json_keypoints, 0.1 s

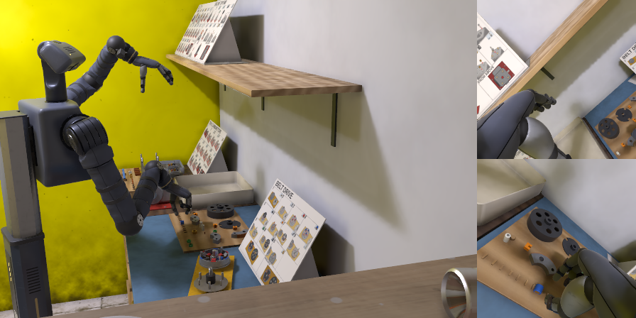R 487 -59 868, 0 -1 -100, 94 -35 0, 14, tips 15 26 124, 15 67 125, 6 44 75, -10 40 66, -22 39 60. L 470 71 1372, 25 -6 -97, -85 46 -24, 96, tips 15 12 123, 21 -106 124, 4 -106 125, -13 -107 122, -28 -104 102. Camera -461 -1789 1609, 56 79 -26, 81 -58 -1
{"right": {"points": [487.5, -58.7, 988.2, 471.3, -53.6, 868.2, 503.2, -65.4, 868.2], "thumb": [14.9, 26.3, 124.3], "index": [15.3, 66.9, 125.3], "middle": [6.1, 43.6, 74.5], "ring": [-10.0, 40.2, 66.2], "little": [-21.7, 39.1, 59.7]}, "left": {"points": [440.2, 78.0, 1488.6, 420.3, 98.1, 1358.3, 519.3, 44.6, 1386.6], "thumb": [15.1, 12.0, 123.1], "index": [21.1, -105.7, 124.2], "middle": [4.0, -106.3, 125.3], "ring": [-12.5, -106.9, 121.6], "little": [-28.2, -104.4, 102.2]}}

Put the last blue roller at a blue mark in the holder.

{"right": {"points": [487.9, -56.0, 978.8, 471.6, -50.4, 858.8, 503.8, -62.5, 858.8], "thumb": [15.0, 26.0, 124.3], "index": [15.2, 66.8, 125.3], "middle": [6.0, 44.0, 74.5], "ring": [-10.0, 40.2, 66.5], "little": [-21.4, 39.1, 60.0]}, "left": {"points": [439.8, 77.9, 1489.0, 420.0, 97.9, 1358.8, 518.9, 44.5, 1387.1]}}
